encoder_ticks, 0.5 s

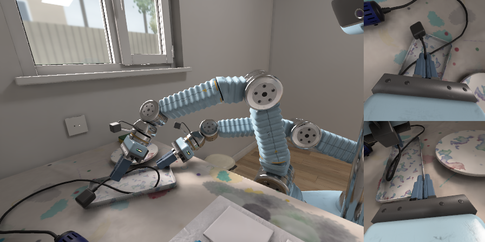R joints -81 78 5 36 33 31 134, 82 613 22, -26 85 -45, 95 30 0, 6. L joints 51 -14 -32 99 -47 45 -122, -31 731 54, -35 56 -75, 86 51 -2, 5. Torso joints 255. Camera -481 493 348, 96 5 -28, 3 -100 -7
1122,2933,2106,2454,2422,2406,3568,6,2623,1888,1679,3178,1513,2560,665,5,255

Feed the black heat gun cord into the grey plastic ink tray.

1121,2936,2104,2451,2420,2411,3571,7,2567,1859,1608,3196,1584,2519,497,5,255
